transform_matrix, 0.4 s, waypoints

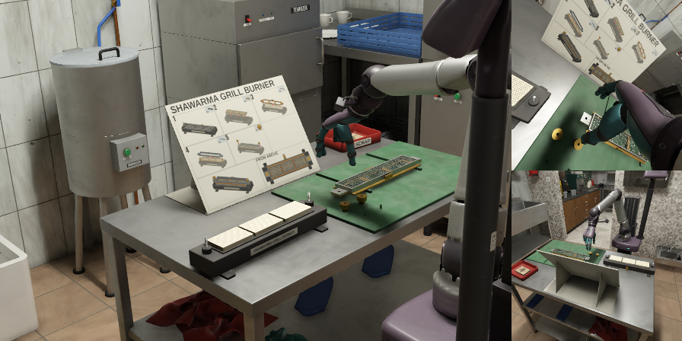R 569 -114 137, 0 1 -100, 99 11 0, 87, tips 15 -5 124, 23 97 126, 6 98 125, -10 40 66, -21 39 59. Base. Camera -673 1021 751, 76 -54 -36, -59 -80 -5
matrix: -0.111 0.994 0.001 0.569 0.994 0.110 0.007 -0.114 0.007 0.002 -1.000 0.137; gripper: 0.087; thumb: 0.015 -0.005 0.124; index: 0.023 0.097 0.126; middle: 0.006 0.098 0.125; ring: -0.010 0.040 0.066; little: -0.021 0.039 0.059
base: 0.000 0.000 0.000

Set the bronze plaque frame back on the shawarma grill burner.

matrix: -0.086 0.996 0.000 0.598 0.996 0.086 0.005 -0.282 0.005 0.001 -1.000 0.125; index: 0.023 0.098 0.126; ring: -0.010 0.039 0.066
